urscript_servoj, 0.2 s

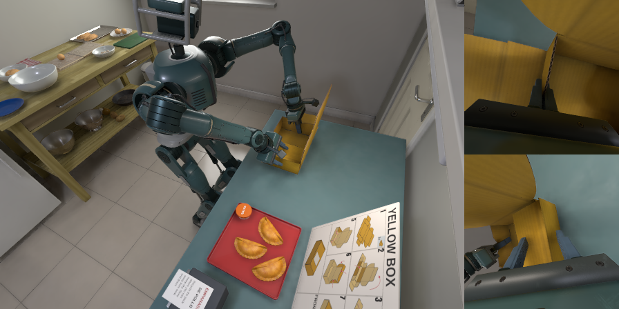R joints 126 31 -145 113 -89 11 85, 497 -83 77, 39 51 -77, -1 -83 -56, 57. L joints 108 33 -124 104 -98 58 72, 508 153 22, 29 0 -96, -1 -100 -1, 2. Torso joints 372. Base. Camera 649 -699 755, -36 58 -73, 89 46 -7
servoj([2.1994, 0.5482, -2.5259, 1.9691, -1.5594, 0.1945, 1.4828]) # right
rq_move(122) # right
servoj([1.8846, 0.5831, -2.1614, 1.8098, -1.7112, 1.0069, 1.2535]) # left
rq_move(249) # left
set_torso([0.372])
set_base([0.000, 0.000, 0.0000])

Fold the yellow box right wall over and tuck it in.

servoj([2.2072, 0.4639, -2.4838, 1.9440, -1.5684, 0.3545, 1.5198]) # right
rq_move(115) # right
servoj([1.8817, 0.5736, -2.1597, 1.7994, -1.6924, 1.0149, 1.2326]) # left
rq_move(254) # left
set_torso([0.370])
set_base([0.000, 0.000, 0.0002])
